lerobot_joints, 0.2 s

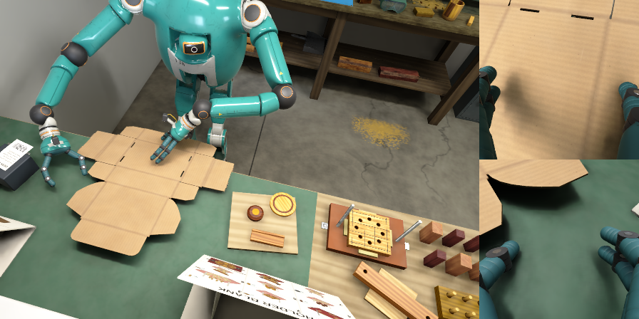R joints 54 50 -29 61 103 -40 20, 703 -285 27, 65 56 -52, 74 -63 24, 87, tips 0 -53 145, 12 52 147, -12 52 147. L joints 67 46 -62 107 54 -44 78, 503 -26 25, 34 -64 -69, -94 -16 -31, 126, tips 0 75 145, 12 -74 147, -12 -74 146. Torso joints 445. Base. Camera 1192 344 962, -60 -6 -80, -18 98 7
{"right_j1.pos": 54.2, "right_j2.pos": 50.4, "right_j3.pos": -28.8, "right_j4.pos": 61.3, "right_j5.pos": 102.8, "right_j6.pos": -39.8, "right_j7.pos": 19.6, "right_grip.pos": 69, "right_thumb_x.pos": 0.0, "right_thumb_y.pos": -52.9, "right_thumb_z.pos": 145.3, "right_index_x.pos": 11.5, "right_index_y.pos": 51.8, "right_index_z.pos": 147.1, "right_middle_x.pos": -11.5, "right_middle_y.pos": 51.6, "right_middle_z.pos": 146.9, "left_j1.pos": 66.9, "left_j2.pos": 45.8, "left_j3.pos": -61.8, "left_j4.pos": 106.9, "left_j5.pos": 54.5, "left_j6.pos": -43.8, "left_j7.pos": 77.7, "left_grip.pos": 100, "left_thumb_x.pos": 0.0, "left_thumb_y.pos": 75.4, "left_thumb_z.pos": 145.4, "left_index_x.pos": 11.5, "left_index_y.pos": -74.1, "left_index_z.pos": 146.5, "left_middle_x.pos": -11.5, "left_middle_y.pos": -74.0, "left_middle_z.pos": 146.3, "t1.pos": 445.0, "forward.pos": 0.0, "left.pos": 0.0, "turn_left.pos": 0.0}

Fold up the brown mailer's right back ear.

{"right_j1.pos": 54.3, "right_j2.pos": 50.4, "right_j3.pos": -28.8, "right_j4.pos": 61.3, "right_j5.pos": 102.8, "right_j6.pos": -39.8, "right_j7.pos": 19.6, "right_grip.pos": 70, "right_thumb_x.pos": 0.0, "right_thumb_y.pos": -52.9, "right_thumb_z.pos": 145.7, "right_index_x.pos": 11.5, "right_index_y.pos": 52.2, "right_index_z.pos": 147.1, "right_middle_x.pos": -11.5, "right_middle_y.pos": 51.6, "right_middle_z.pos": 146.8, "left_j1.pos": 66.9, "left_j2.pos": 45.8, "left_j3.pos": -61.8, "left_j4.pos": 107.0, "left_j5.pos": 53.9, "left_j6.pos": -44.1, "left_j7.pos": 77.9, "left_grip.pos": 100, "left_thumb_x.pos": 0.0, "left_thumb_y.pos": 75.1, "left_thumb_z.pos": 145.5, "left_index_x.pos": 11.5, "left_index_y.pos": -74.1, "left_index_z.pos": 146.5, "left_middle_x.pos": -11.5, "left_middle_y.pos": -74.1, "left_middle_z.pos": 146.3, "t1.pos": 444.9, "forward.pos": -0.1, "left.pos": 0.0, "turn_left.pos": 0.0}
